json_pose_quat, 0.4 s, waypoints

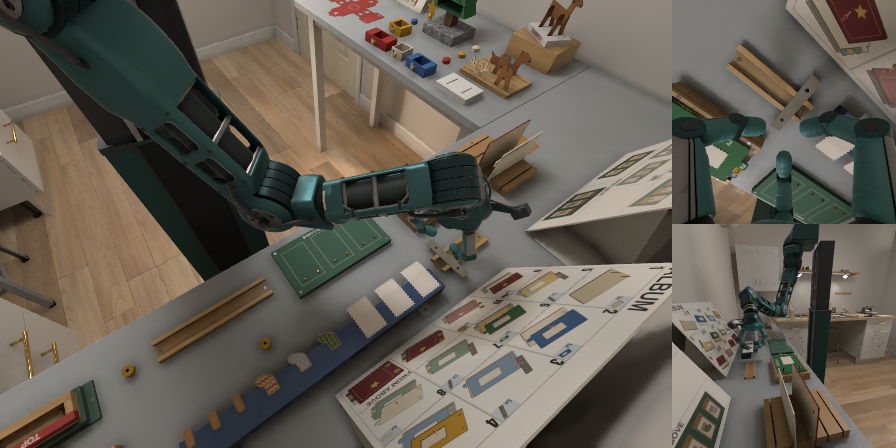R 269 443 66, -1 7 -100, 37 -93 -7, 41, tips 0 -30 138, 24 14 137, -24 14 137. Base. Camera 507 119 607, -53 21 -82, 37 93 -1
{"arm": {"position": [0.269, 0.443, 0.066], "rotation": [0.038, -0.981, -0.190, 0.000], "gripper": 0.041, "thumb": [0.000, -0.030, 0.138], "index": [0.024, 0.014, 0.137], "middle": [-0.024, 0.014, 0.137]}, "base": [0.000, 0.000, 0.000]}

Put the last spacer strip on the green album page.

{"arm": {"position": [0.289, 0.442, 0.036], "rotation": [-0.003, -0.992, -0.128, 0.001], "gripper": 0.038, "thumb": [0.000, -0.027, 0.137], "index": [0.022, 0.014, 0.137], "middle": [-0.023, 0.013, 0.137]}}
